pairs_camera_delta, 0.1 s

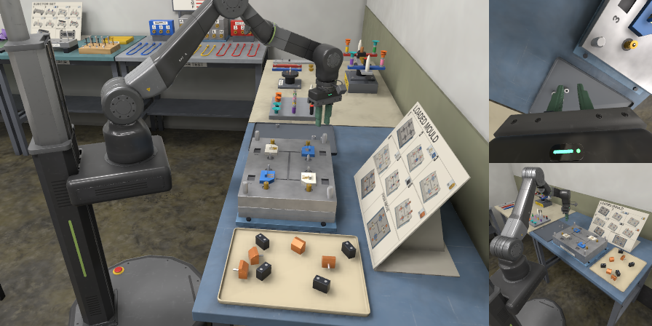R 273 -144 1408, 1 87 49, -88 24 -42, 26. Base. Camera 687, -2 -87 -49

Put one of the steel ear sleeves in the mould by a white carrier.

position x=+12 y=+7 z=+53 rotation rx=-0.1 ry=-1.8 rz=-0.9 | base forward=+0 left=+0 turn_left=+0.0
